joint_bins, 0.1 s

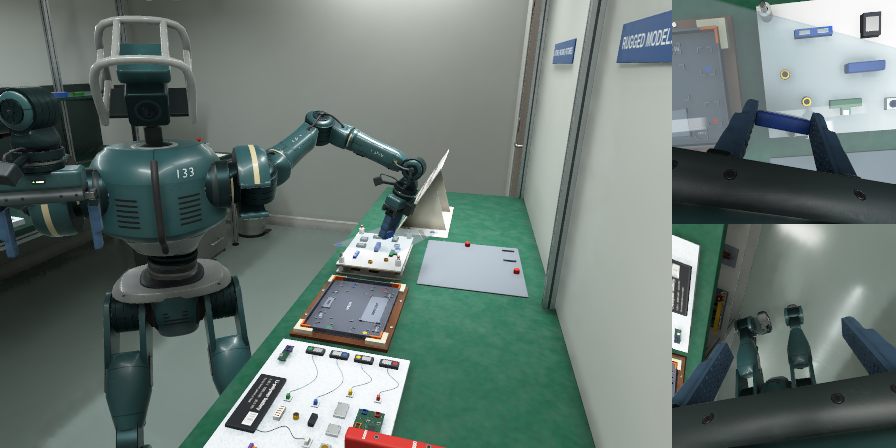R joints 130 37 -100 103 -56 97 -115, 392 -141 344, 0 0 -100, 0 -100 0, 110. L joints 64 141 -94 93 -68 88 166, -31 618 142, -18 -27 -95, -63 77 -10, 51. Torso joints 365. Base. Camera 1188 72 616, -90 28 -32, 30 95 0

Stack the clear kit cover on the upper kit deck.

128 128 128 127 128 129 128 255 117 127 117 118 138 119 123 96 127 128 128 128
